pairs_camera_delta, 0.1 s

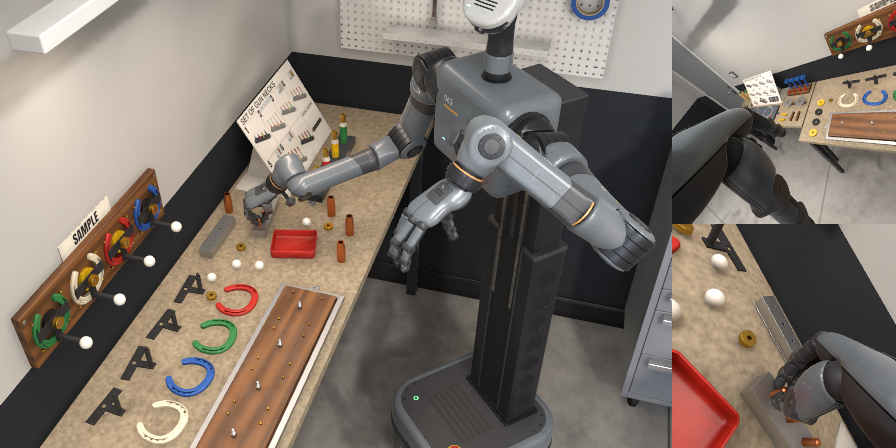R -226 -14 2274, 3 62 78, -100 7 -2, 0, tips 17 39 123, 25 58 124, 6 53 124, -13 40 64. L 158 36 1366, 3 78 63, 90 -30 33, 96, tips 17 13 122, 29 -106 123, 6 -107 125, -18 -107 121. Base. Camera 2318, -3 -78 -63

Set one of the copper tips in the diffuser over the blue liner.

R: position x=+0 y=+0 z=+0 thumb thumb_x=+1 thumb_y=+7 thumb_z=-2 index index_x=+0 index_y=-6 index_z=-2 middle middle_x=+0 middle_y=-2 middle_z=-1 ring ring_x=+0 ring_y=+0 ring_z=-3 | L: position x=+0 y=+0 z=+0 | base forward=+0 left=+0 turn_left=+0.0
